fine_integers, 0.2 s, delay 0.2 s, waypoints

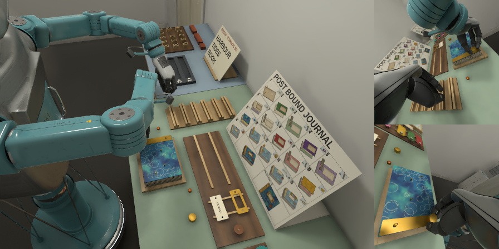R 417 -58 62, 9 10 -99, -67 -73 -13, 21, tips 15 26 125, 22 63 126, 4 61 126. L 538 117 127, 0 0 -100, -47 88 0, 5, tips 15 -37 124, 21 -57 126, 4 -57 125. Base. Camera 425 -648 781, 17 65 -74, 97 -25 1
41709,-5800,6172,-28121,10918,-690,2064,1541,2626,12461,2157,6293,12583,445,6086,12625,53844,11678,12702,-7554,30472,2,475,1511,-3693,12411,2141,-5668,12568,433,-5667,12522,0,0,0

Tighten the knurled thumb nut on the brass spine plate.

41799,-5715,6146,-20703,22337,-1593,299,1632,3963,12154,2047,5620,12373,439,5845,12389,53796,11653,12653,-7619,30452,1,431,1534,-3798,12419,2134,-5664,12518,428,-5671,12500,-19,4,-1
